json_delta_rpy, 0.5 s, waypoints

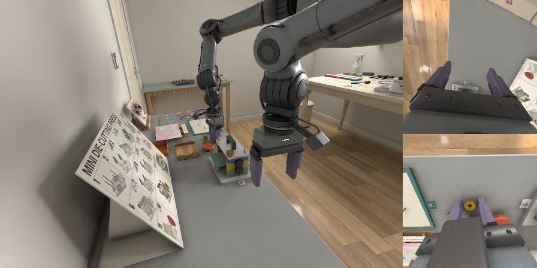R 379 -229 18, 0 -1 -100, -17 99 -1, 40. L 374 251 146, 0 0 -100, 100 0 0, 83. Base. Camera 606 572 439, -18 -89 -42, -97 23 -7

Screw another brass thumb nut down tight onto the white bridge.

{"right": {"position": {"x": 0.0, "y": 0.0, "z": 1.0}, "grip": 0.14}, "left": {"position": {"x": -0.2, "y": 0.0, "z": -0.1}}}
